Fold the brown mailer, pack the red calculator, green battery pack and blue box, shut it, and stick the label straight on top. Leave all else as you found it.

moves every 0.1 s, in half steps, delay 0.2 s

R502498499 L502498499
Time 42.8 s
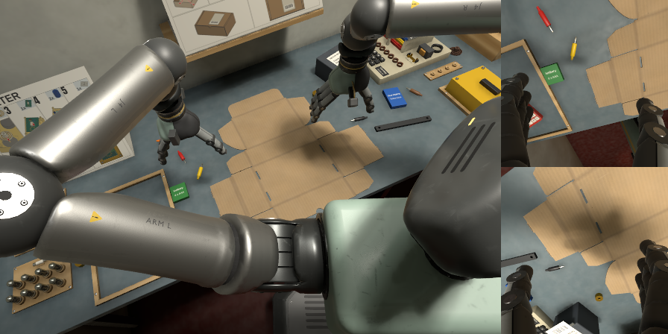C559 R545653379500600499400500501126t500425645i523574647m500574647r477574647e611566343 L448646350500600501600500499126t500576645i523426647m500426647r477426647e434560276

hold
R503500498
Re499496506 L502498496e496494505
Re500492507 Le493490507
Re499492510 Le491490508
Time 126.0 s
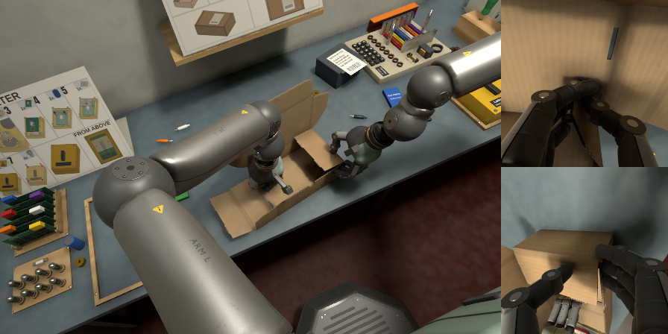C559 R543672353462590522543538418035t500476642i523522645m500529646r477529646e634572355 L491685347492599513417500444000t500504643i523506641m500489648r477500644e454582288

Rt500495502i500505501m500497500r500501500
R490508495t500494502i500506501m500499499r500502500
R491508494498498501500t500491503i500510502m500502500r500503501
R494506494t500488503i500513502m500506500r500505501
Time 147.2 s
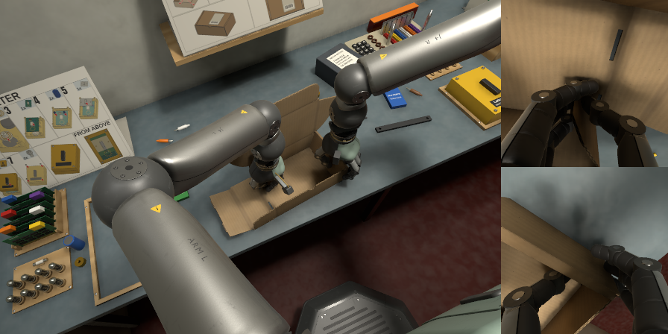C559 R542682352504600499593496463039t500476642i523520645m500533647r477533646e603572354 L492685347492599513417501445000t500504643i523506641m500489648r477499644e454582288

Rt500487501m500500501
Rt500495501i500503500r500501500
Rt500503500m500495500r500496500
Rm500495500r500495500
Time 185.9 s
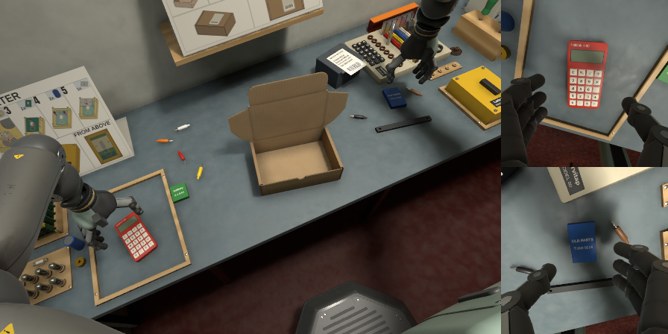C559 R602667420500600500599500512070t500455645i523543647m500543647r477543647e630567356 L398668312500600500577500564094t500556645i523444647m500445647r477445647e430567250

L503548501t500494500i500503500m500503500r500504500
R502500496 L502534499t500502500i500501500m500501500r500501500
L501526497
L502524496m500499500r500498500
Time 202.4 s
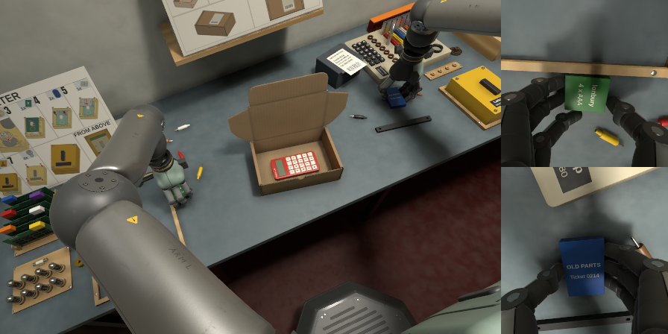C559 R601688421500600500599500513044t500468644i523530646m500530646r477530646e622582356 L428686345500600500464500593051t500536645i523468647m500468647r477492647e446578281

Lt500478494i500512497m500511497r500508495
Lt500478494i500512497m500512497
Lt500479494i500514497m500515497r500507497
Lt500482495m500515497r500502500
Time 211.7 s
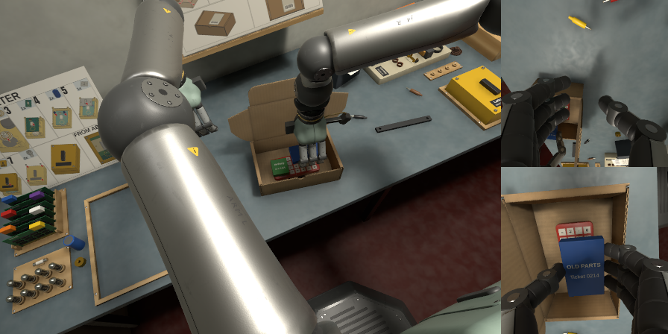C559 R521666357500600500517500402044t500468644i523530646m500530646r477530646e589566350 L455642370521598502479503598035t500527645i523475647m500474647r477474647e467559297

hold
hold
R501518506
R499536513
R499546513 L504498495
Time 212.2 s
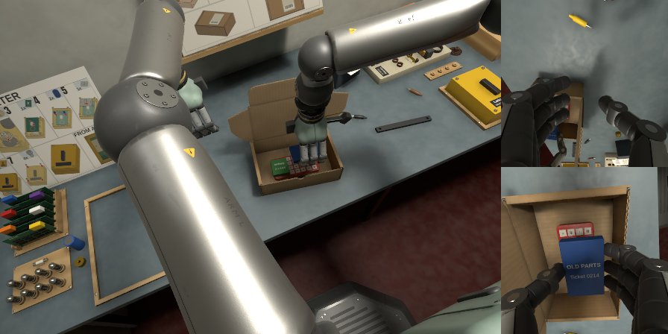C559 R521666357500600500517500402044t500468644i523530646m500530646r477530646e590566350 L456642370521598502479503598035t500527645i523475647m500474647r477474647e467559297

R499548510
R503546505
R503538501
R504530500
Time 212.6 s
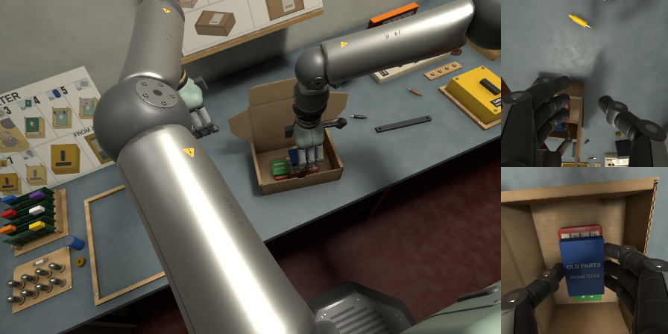C559 R520676360500600500517500402044t500468644i523530646m500530646r477530646e587572349 L456642370520598502479503598035t500527645i523475647m500474647r477474647e466559297

R502520499t500516496i500491498m500491498r500491498
R502510499t500506499i500497500m500497500r500497500
Rt500499500i500501500m500501500r500501500
hold
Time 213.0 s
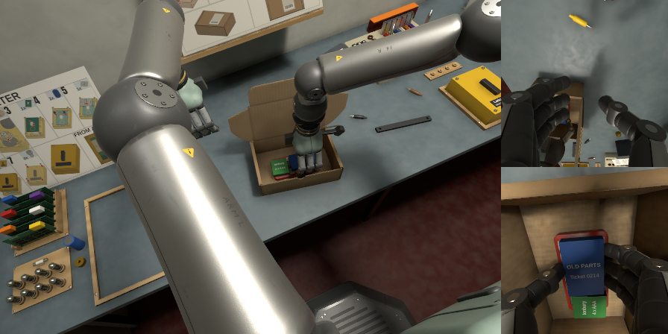C559 R521683360500600500517500402044t500468644i523530646m500530646r477530646e586577348 L456642370520598502479503598035t500527645i523475647m500474647r477474647e466559297

Ri500501500m500501500r500501500
Rt500500499i500501500m500501500r500501500
Rt500498500i500503500m500503500r500503500
Rt500493500i500507500m500508500r500508500
Rt500491500i500507500
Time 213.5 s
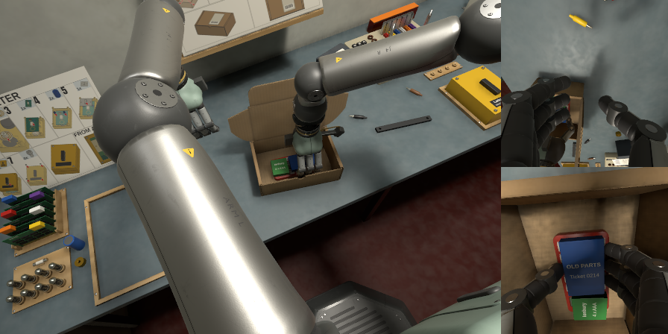C559 R521683360500600500517500402048t500466645i523532647m500532647r477532647e586577348 L456642370520598502479503598035t500527645i523475647m500474647r477474647e466559297

Rt500494500
Rr500502500
hold
hold
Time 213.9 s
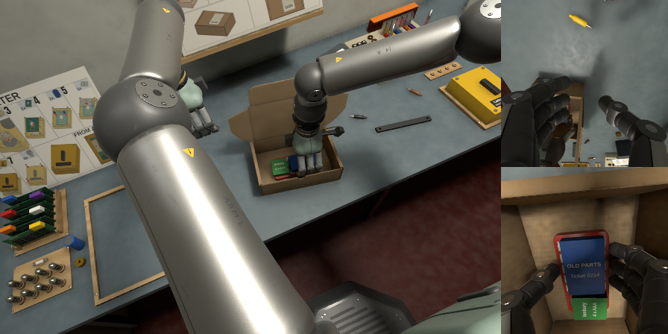C559 R521683360500600500517500402062t500459645i523538647m500539647r477539647e586577348 L456642370520598502479503598035t500527645i523475647m500474647r477474647e466559297

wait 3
R501498497
hold
R502498496
hold
hold
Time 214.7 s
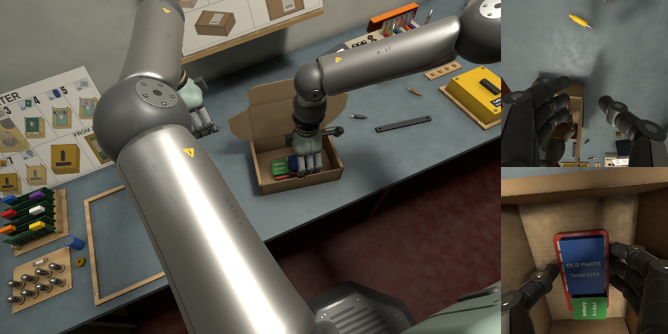C559 R520683360500600500517500402063t500459644i523539647m500539647r477539647e586577348 L456642370520598502479503598035t500527645i523475647m500474647r477474647e466559297

R502490499t500499501i500502500m500502500r500502500
R502478499
R501454494t500499500m500501500
R505432490t500502500i500498500m500498500r500498500
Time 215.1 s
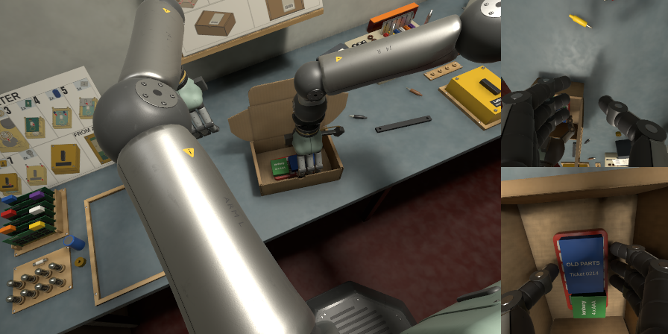C559 R520682360500600500517500402064t500458645i523540647m500540647r477540647e586577348 L456642370521598502479503598035t500527645i523475647m500474647r477474647e466559297

R518420487t500506500i500494500m500494500r500494500
R534424486498500501500t500509500i500491500m500491500r500491500e541440512
R562440494498500504500t500511500i500489500m500489500r500489500e567438517
R589458503497500507500t500505500i500497500m500497500r500497500e595456521
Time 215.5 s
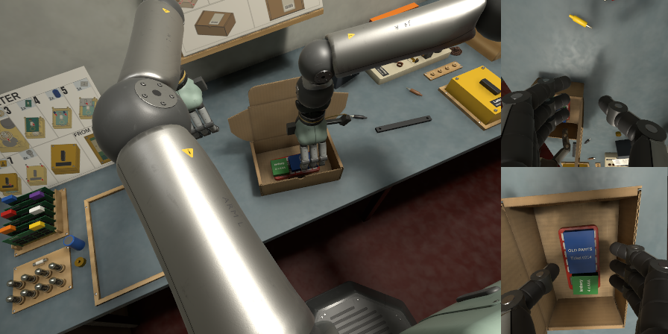C559 R522667358500600500517500402060t500460645i523537647m500538647r477538647e590569350 L456642370521598502479503598035t500527645i523475647m500474647r477474647e466559297

R601468507495500508500t500507499i500497500m500497500r500497500
R602470509495500508500t500501500i500499500m500498500r500498500
R597470512497500507500t500504500i500495500m500495500r500495500
R587468519497498507500t500504500i500495500m500495500r500495500
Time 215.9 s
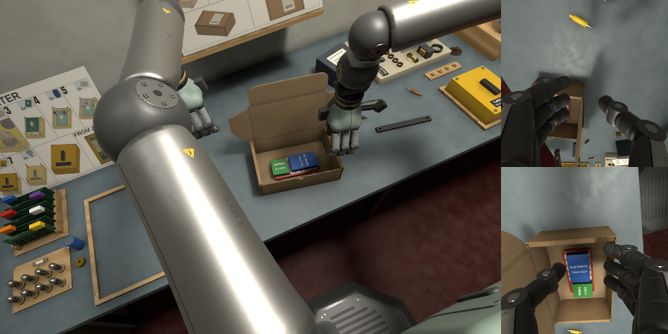C559 R541658359495600499517500402045t500468645i523531647m500531647r477531647e611558354 L456642370521598502479503598035t500527645i523475647m500474647r477474647e466559297

R565468540497498507500t500507499i500497499m500497499r500497499
R544470560497500507500t500515496i500493498m500493498r500493498
R531472575496500509500t500501500i500499500m500499500r500499500
R523470582496500509500t500505499i500496500m500496500r500496500e516490495
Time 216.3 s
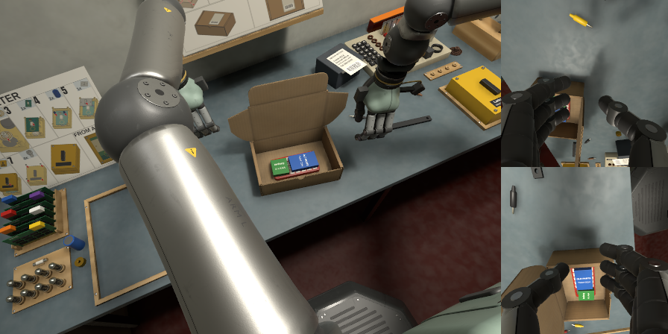C559 R558651366489599497518499402036t500473645i523527646m500527646r477526646e633556354 L456642370520598502479503598035t500527645i523475647m500474647r477474647e466559297

R523470582496500509500t500494502i500502501m500502501r500502501
R520470577498498508500
R513482546
R504492514501500502500m500501500
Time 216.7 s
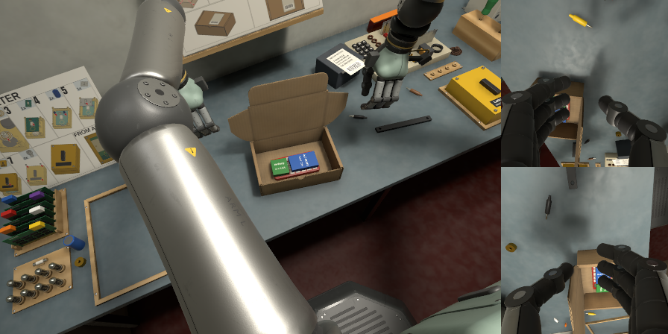C559 R563645385481598493518497402030t500476644i523524646m500524646r477524646e639554352 L456642370520598502479503598035t500527645i523475647m500474647r477474647e466559297

hold
hold
hold
hold
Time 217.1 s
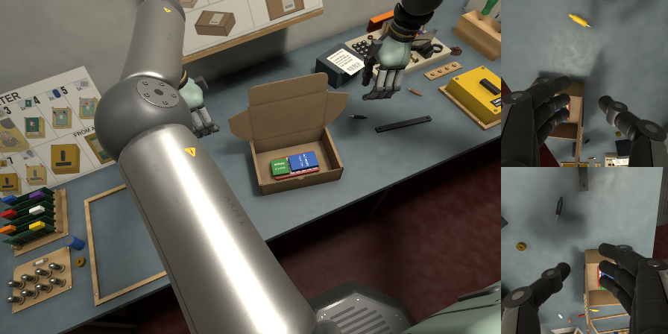C559 R564644389480598493519497402034t500473645i523525646m500525647r477525647e639554352 L456642370520598502479503598035t500527645i523475647m500474647r477474647e466559297

hold
R498500497
hold
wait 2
R468504494500502500500t500504500i500497500m500497500r500497500 L530508503500502500500t500497500i500504500m500504500r500504500
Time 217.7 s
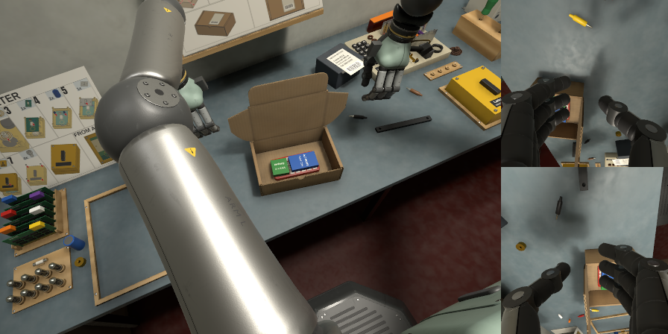C559 R564644389480598494519497402035t500473645i523526646m500526646r477525647e639554352 L456642370520598502479503598035t500527645i523475647m500474647r477474647e466559297

R438510492500504500500t500505500i500495500m500495500r500495500 L559514511500504500500t500495500i500506500m500505500r500506500
R434510489t500505500 L561514511m500505500
R449506490t500505500i500495500m500495500r500495500 L549506507t500496500i500505500m500505500r500505500
R452504488t500502500i500499500m500499500r500499500 L550504504t500499500i500502500m500501500r500502500
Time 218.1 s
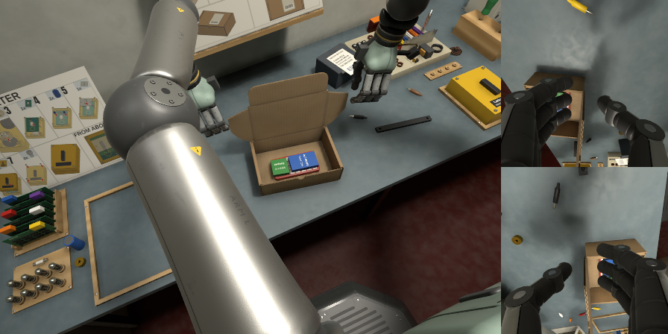C559 R555646388480598494517497402029t500476645i523523646m500523646r477523647e633555354 L464644372520598501481503598029t500524645i523478647m500478647r477478647e468559298

R458502489t500506498i500498499m500497499r500497499 L546502502t500494499i500504499m500503499r500504499
R474502493t500502500i500498500m500498500r500498500 L528502499t500498500i500503500m500502500r500503500
R491500496t500505500i500496500m500496500r500496500 L510500496t500496500i500506500m500505500r500506500
Rm500496501r500496501 Lt500496500
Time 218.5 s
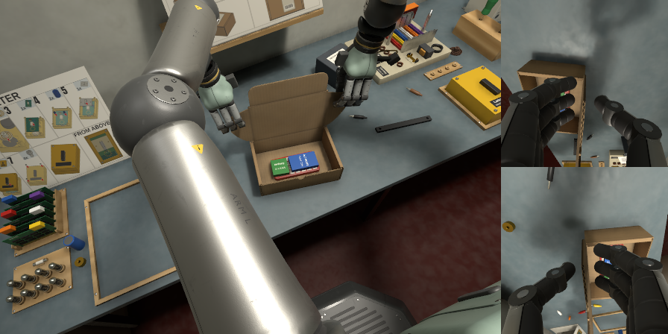C559 R545647386480598494517497402021t500480644i523520646m500519646r477519646e624556355 L474645374520598501481503598022t500521644i523482647m500481646r477482647e470560299

Rt500504500i500496500m500496500r500496500 Li500505500m500505500r500505500
Rt500504500i500496500m500495500r500495500 Lt500496501i500506500m500505500r500506500
Rt500504500i500496500m500495500r500495500 Lt500496501i500506500m500505500r500506500
Rt500504500i500496500m500495500r500495500 Lt500496500i500506500m500505500r500506500
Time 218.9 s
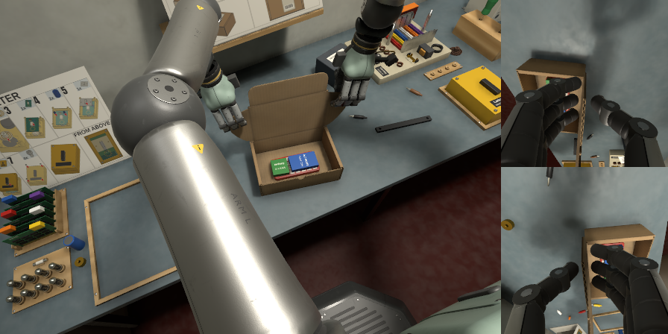C559 R545647386480598494517497402013t500484645i523516646m500515647r477515647e623556355 L474646374520598501481503598013t500517644i523488647m500486646r477487647e470560299

Rt500504500i500496500m500495500r500495500 Lt500495500i500506500m500505500r500506500
Rt500504500i500496500m500495500r500495500 Lt500494500m500505500r500502500
Rt500504500i500496500m500495500r500495500 Lm500505500
Rt500504500i500496500m500495500r500495500 Lt500499499i500502499m500501500r500503499
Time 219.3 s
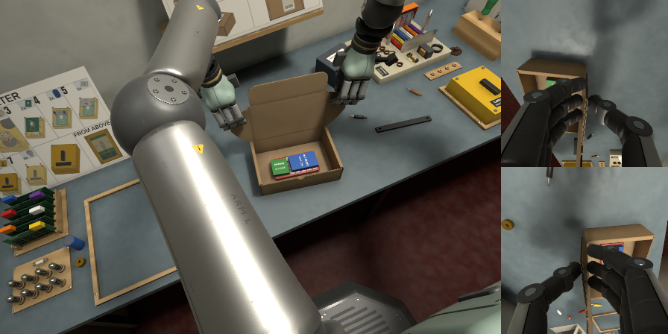C559 R545647386480598494517497402005t500488645i523512646m500510647r477510647e623556355 L474645374520598501481503598005t500513645i523493647m500490647r477492647e470560299

Rt500499500i500496500m500499499r500499499 Lt500493496i500505497m500503498r500507497
Ri500496500m500500499r500500499 Lt500488493i500508496m500505497r500510496
Rt500505497i500499499m500496498r500496498 Lt500484492i500508496m500507496r500510495
Rt500512495i500497498m500493498r500493498 Lt500485493m500506497r500509496
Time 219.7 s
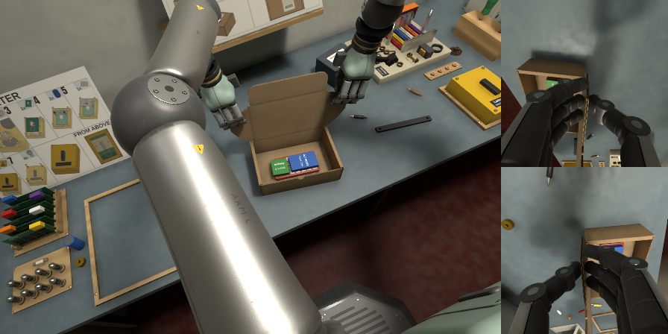C559 R545647386480598494517497402001t500489645i523507647m500507647r477508647e623556355 L474646374520598501481503598000t500511645i523496646m500493646r477494647e470560299

Rt500517492i500495497m500490496r500490496 Lm500506497
Ri500494497
R501498494501504502500 L503498493502496499500
R502498485504524502500 L506500482505478497500
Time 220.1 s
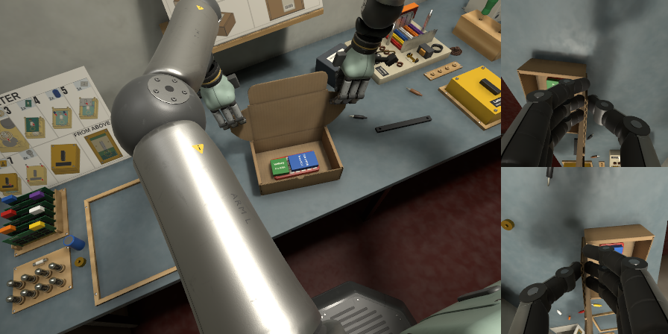C559 R545647386480598494517497402000t500491644i523507646m500506647r477506647e623556355 L474646374520598501481503598000t500510644i523497646m500494646r477495646e470560299

R503498475506544506500e538508500 L508502471507458496500
R501498468506550510500e542514500 L509502469507450493500
R500500469505552511500e535518499 L510500470509448492500
R496502472503554512500e528518499 L515500474508446490500
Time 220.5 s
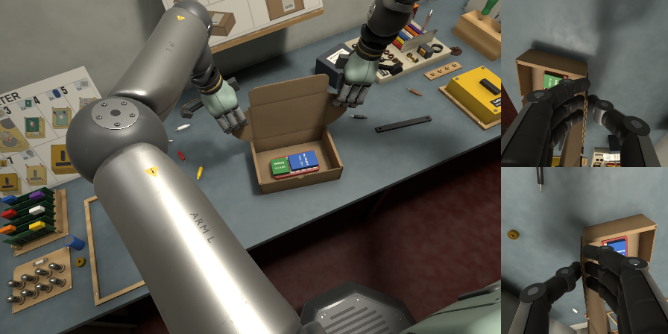C559 R545647383477597500500500400000t500491644i523506645m500506646r477507647e628557355 L475646372521597507465501594000t500510644i523497646m500494646r477495647e459560292

R493500474501554513500i500497499m500491496r500489495e519518500 L517500478506446487500i500505498r500511495
R491500475500552514500e514518500 L516502480505448485500
R490502473498552515500e510518501 L518502479505450485500
R489502474499552517500e506518501 L521502480504450483500
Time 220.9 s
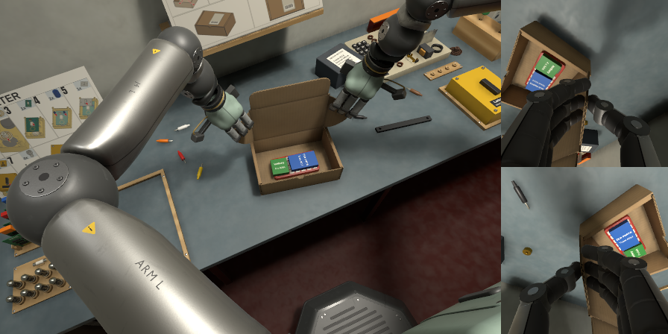C559 R545647378472595513460501408000t500491644i523505645m500506646r477507647e636561354 L477646366522595522431500572000t500510644i523498645m500494646r477493647e445566279

R487504475499552517500e497514502 L522504482504448483500
R487506475499552517500e490518504 L522504482504448483500
R485504476499550517500e486518504 L521504485504450483500
R485504479496550519500e482518504 L520504487502450480500
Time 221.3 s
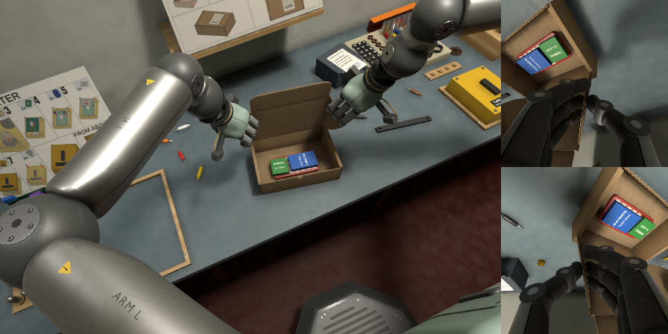C559 R542648372468591525425492435000t500491644i523506645m500506646r477507647e637564354 L481647362521591534407508536000t500510644i523498645m500494646r477494647e438571270

R486506481495548522500e488522503 L520506487502452477500
R487508480499542524500e492522503 L519508486508458479500
R490514476506536525500 L518514479513466480500
R497526469522518524500 L514524470530484484500
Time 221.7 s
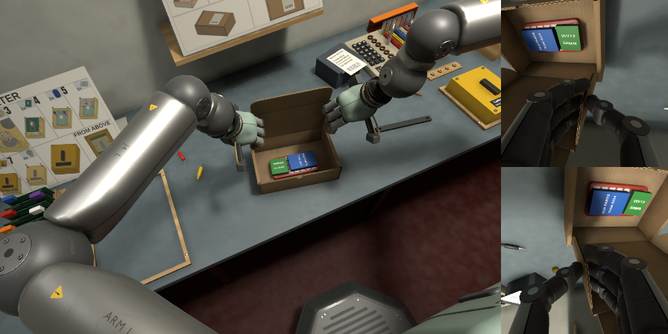C559 R539649369467588534409480463000t500491644i523507646m500506646r477507647e634567355 L485648360521588543402521505000t500509644i523498646m500493646r477493647e435576264

R504534462537500522500 L509534461544498491500
R508534467540496515500t500513494i500493497m500489495 L504532465541504498500
R506530475533496508500e502538499 L503526475533504503500i500504499m500508497r500512495
R503528479528496506500e491504501 L503524482528504504500
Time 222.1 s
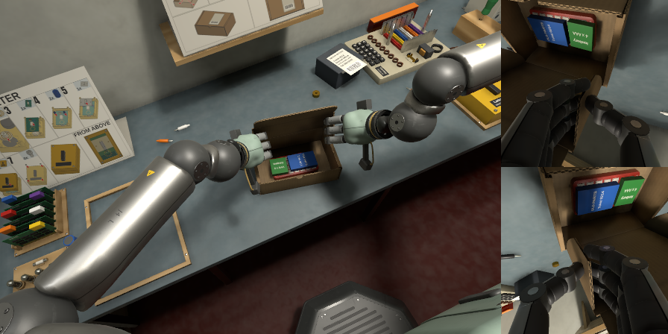C559 R538655362456572554410468471000t500492644i523508646m500507647r477506646e635576355 L488654354523572565405532498000t500509644i523498646m500493646r477494647e430586248

R506524482524496504500e474474504 L502520485525504503500
R509514492514498500500e477472505 L501512490515502502500t500488494i500506497m500509496r500511495
Re489484502 L500502496
L501498497502500499500
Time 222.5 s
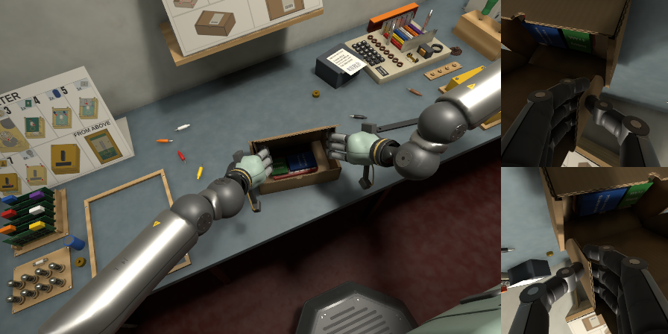C559 R538659359452559565412470463000t500492644i523508646m500507647r477507646e633578355 L488658351523560577405530506000t500509644i523497647m500493646r477495647e428592236

L503498498
Li500504498r500512494
Rt500512495r500488495
hold
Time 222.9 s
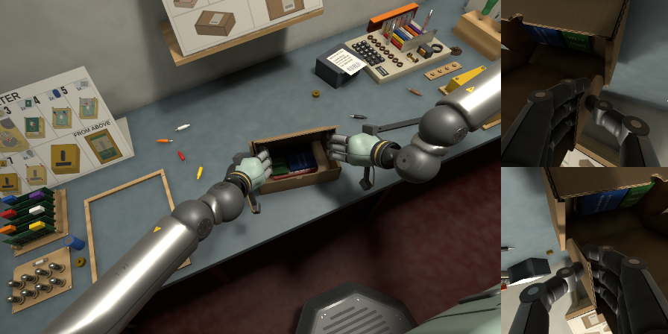C559 R539659359452558566412470462000t500492644i523507646m500507647r477508647e632577356 L488658351523558578405529507000t500509644i523498646m500493646r477494647e428593234

L500496500
L498496501
hold
hold
hold
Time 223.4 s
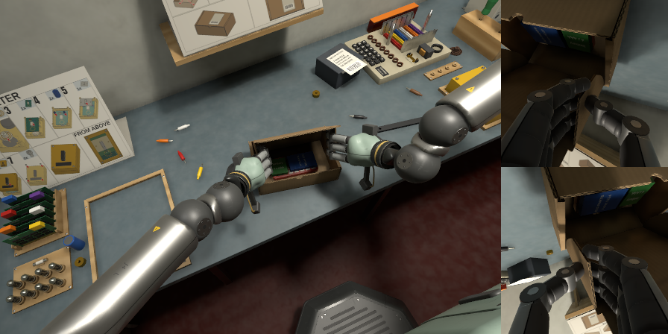C559 R539659359452558566412470462000t500492644i523507646m500507647r477508647e632576356 L488658351524558578405529507000t500509644i523498646m500493646r477494647e428593234

Lt500494497i500502499m500504498r500506497
Lt500501500i500499500m500499500r500501500
Lr500499500
Li500499500m500499500
Lt500501500i500499500m500499500r500500499
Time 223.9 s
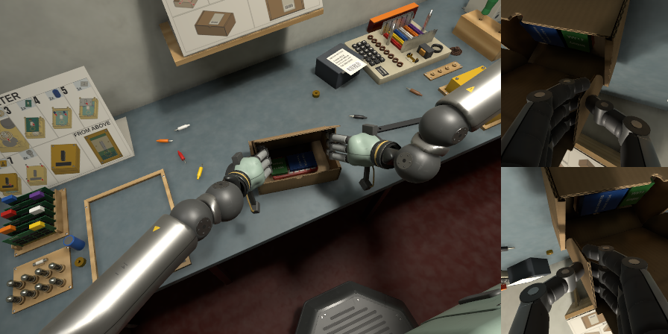C559 R539659359452558566412470462000t500492644i523507646m500507647r477508647e632576356 L488658351524558578405529507000t500509644i523497646m500492647r477493647e428593234

Lt500501500i500498500m500498500r500499499
Lt500506500i500493500m500495500r500495499
Rm500488494r500487494 Lt500510500i500487500m500492500r500489499
Lt500511500r500492500
